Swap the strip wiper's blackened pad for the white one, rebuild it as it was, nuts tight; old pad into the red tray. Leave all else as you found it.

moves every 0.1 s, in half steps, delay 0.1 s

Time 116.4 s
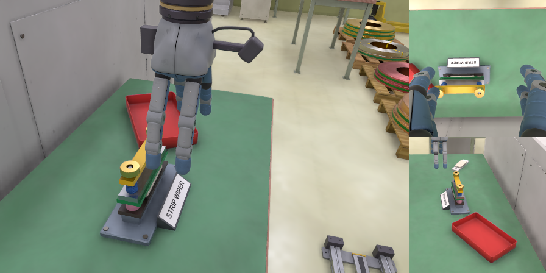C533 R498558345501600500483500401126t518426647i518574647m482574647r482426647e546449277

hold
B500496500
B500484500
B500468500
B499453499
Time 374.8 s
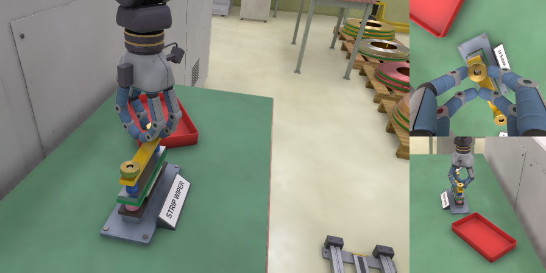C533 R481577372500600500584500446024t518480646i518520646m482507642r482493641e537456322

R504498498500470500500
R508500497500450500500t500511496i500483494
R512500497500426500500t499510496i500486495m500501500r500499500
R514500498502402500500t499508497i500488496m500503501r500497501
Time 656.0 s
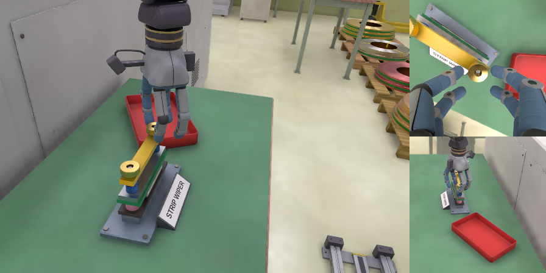C533 R487576378499600500458500591040t519472647i518528647m482528646r482472646e540456324

R500500500m500492500r500508500
Rt500505500i500495500m500495500r500504500
Rt500505500i500495500m500495500r500504500
Rt500505500i500495500m500496500r500504500
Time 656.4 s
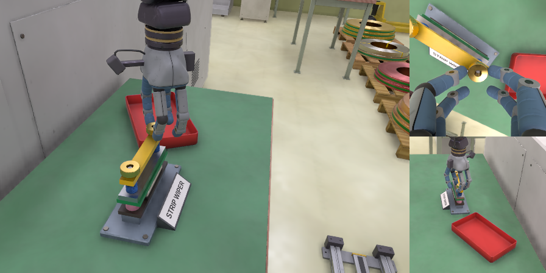C533 R487576378499600500458500591028t519478647i518523647m482522646r482478646e540456324

Rt500502499i500496499m500496499r500504499
Rt500505498i500491497m500492498r500508498
Rt500508496i500486494m500488495r500512495
Rt500509497i500485495m500489496r500511496
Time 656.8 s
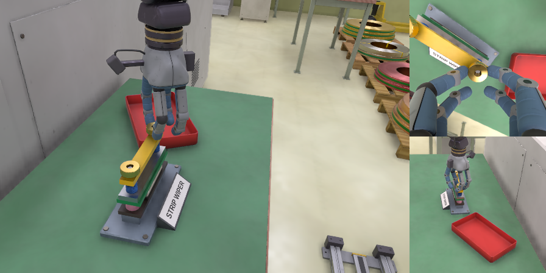C533 R487576378499600500458500591026t519479646i518521647m482516645r482484645e540456324

R500500500500498498500t499511497i500484495m500490497r500510497
R500498502500490500500i500484495r500505499
R498500502500478500500i500483494m500497499
R496500504500460500500t500511496
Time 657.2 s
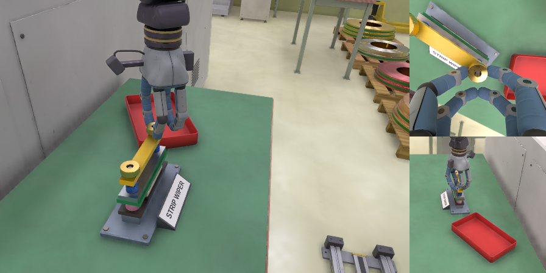C533 R487576378500600500452500588024t518480646i518521646m482506642r482493642e540456324

R495500507502440500500t500509497i500485495m500500499r500501500
R491500509502416500500t500508497i500488496m500502500r500499500
R487500510500396500500t500507498i500489497m500502501r500498501
R485500508500386500500m500502501
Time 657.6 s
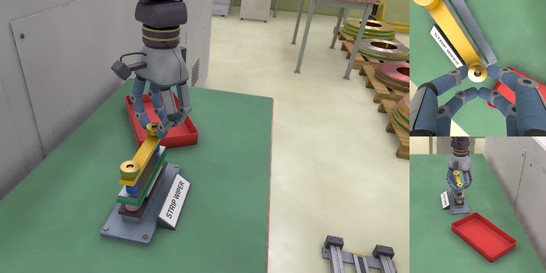C533 R485576379500600500413500550024t519481646i518520646m482508642r482492643e538457325

R485498508502386502500
R482498502502386502500t499506498i500491497m500502501r500497501
R482498500502386500500
R484500498502386500500
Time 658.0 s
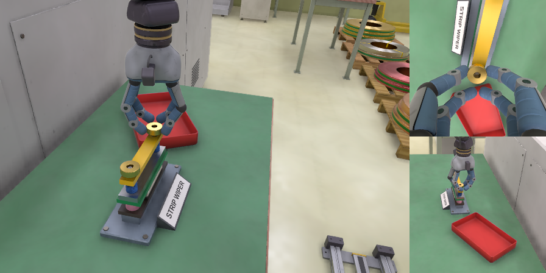C533 R482576380500600500404500473025t519479647i518520646m482510643r482490644e537458325

R485500494500386500500r500499500
R487500489500386500500t499508497i500490497m500499499r500502499
R488500485500386500500i500491497r500501499
R492498483502384502500m500501500r500501500
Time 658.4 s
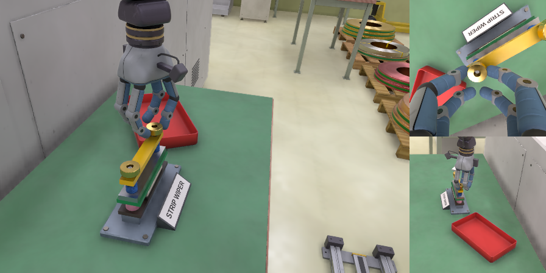C533 R480576378501600500443500418024t519479647i518520646m482510643r482490643e535458325

R492500485502384502500t499510496i500489496m500498499r500502499
R498500482500386500500t499510497m500498500
R498500484500390500500t499509497i500490497m500499500r500501500
R504500485500406500500t500507498i500492498m500502501r500498501
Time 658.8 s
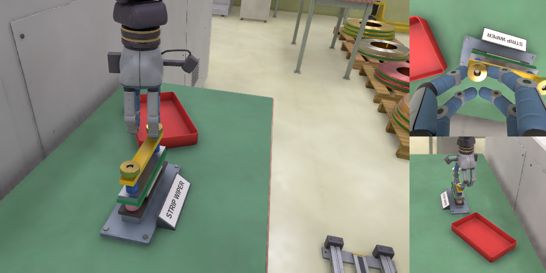C533 R479576375500600500528500404024t519479646i518520646m482508643r482491643e535457323

R505500489500430500500t500507498i500493498m500503501r500497501
R503500494500460500500t500506498i500493498m500504501r500496501
Rm500503501
hold
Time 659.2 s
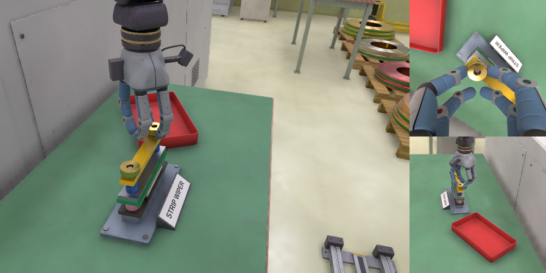C533 R480576373500600500558500419025t519479646i518520646m482511644r482488644e536457322

hold
R500500500500506500500t500503499i500497499
R500500502500514500500t500501500i500499500m500499500r500501500
R498500504500528500500t500499500i500501500m500500499r500499500
